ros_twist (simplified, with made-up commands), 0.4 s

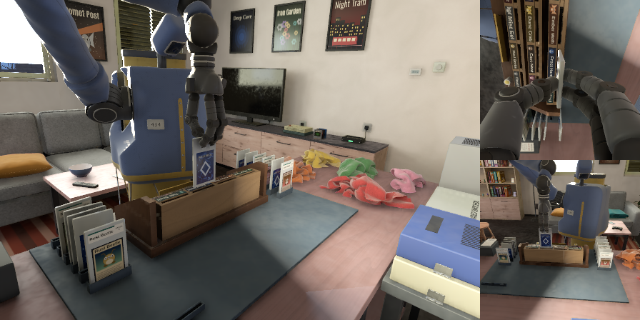R 629 4 275, 4 2 -100, 90 43 4, 1, tips 0 -12 176, 15 12 177, -15 12 178. Base. Camera 1341 -220 436, -87 40 -28, 41 91 4

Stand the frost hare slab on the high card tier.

twist: {linear: {x: 0.001, y: -0.001, z: -0.019}, angular: {x: 0.00, y: 0.00, z: 0.00}}
gripper: {position: 0.000}
thumb: {thumb_x: 0.000, thumb_y: 0.000, thumb_z: 0.000}
index: {index_x: 0.000, index_y: 0.000, index_z: 0.000}
middle: {middle_x: 0.000, middle_y: 0.000, middle_z: 0.000}
cmd_vel: {linear: {x: 0.000, y: 0.000}, angular: {z: 0.000}}
